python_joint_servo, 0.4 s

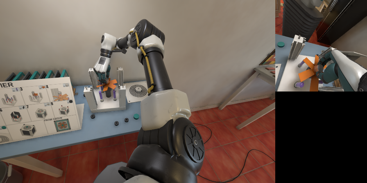R joints -49 125 56 -6 88 41, 447 -472 183, -1 1 -100, -16 99 1, 18, tips 15 29 124, 23 62 126, 6 60 126, -10 43 56, -22 42 51. Torso joints 269. Base. Head -64 42. Camera 78 -81 610, 26 -66 -70, -89 -44 9
arm.servo_j([-0.854, 2.188, 0.980, -0.098, 1.529, 0.722])
arm.gripper.move(0.018)
arm.move_thumb(0.015, 0.029, 0.124)
arm.move_index(0.023, 0.062, 0.126)
arm.move_middle(0.006, 0.060, 0.126)
arm.move_ring(-0.010, 0.043, 0.056)
arm.move_little(-0.022, 0.042, 0.051)
torso.move(0.269)
base.move(0.000, 0.000, 0.000)
head.move(-1.115, 0.734)

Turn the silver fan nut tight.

arm.servo_j([-0.847, 2.182, 0.988, -0.098, 1.519, 0.735])
arm.gripper.move(0.003)
arm.move_thumb(0.021, 0.057, 0.113)
arm.move_index(0.020, 0.044, 0.119)
arm.move_middle(0.005, 0.046, 0.118)
arm.move_ring(-0.010, 0.043, 0.055)
arm.move_little(-0.021, 0.041, 0.052)
head.move(-1.113, 0.733)
